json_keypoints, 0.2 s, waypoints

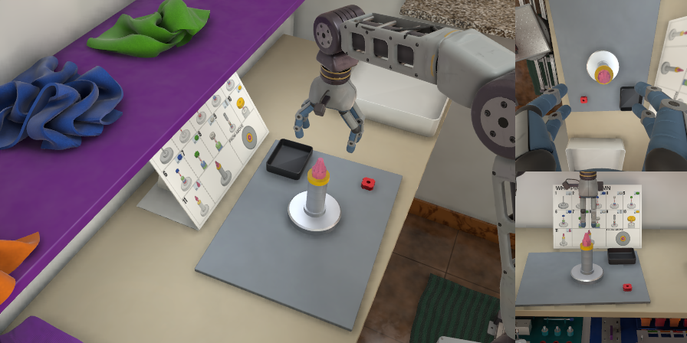R 681 -410 1117, 0 1 -100, 97 -23 0, 98, tips 18 -57 146, 18 57 147, -18 57 147, -18 -57 147. Base. Camera 669 422 1821, 14 -69 -71, -98 -19 -1
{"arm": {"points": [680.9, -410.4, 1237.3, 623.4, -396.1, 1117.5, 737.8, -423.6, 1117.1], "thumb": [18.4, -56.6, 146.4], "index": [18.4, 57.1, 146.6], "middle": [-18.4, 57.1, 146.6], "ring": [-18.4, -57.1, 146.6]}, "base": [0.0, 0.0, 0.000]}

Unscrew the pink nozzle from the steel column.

{"arm": {"points": [682.0, -410.1, 1231.3, 642.5, -380.2, 1111.5, 721.4, -438.6, 1111.1], "thumb": [18.4, -44.6, 146.4], "index": [18.4, 47.1, 146.6], "middle": [-18.4, 47.1, 146.6], "ring": [-18.4, -47.1, 146.6]}, "base": [0.1, 0.1, 0.000]}
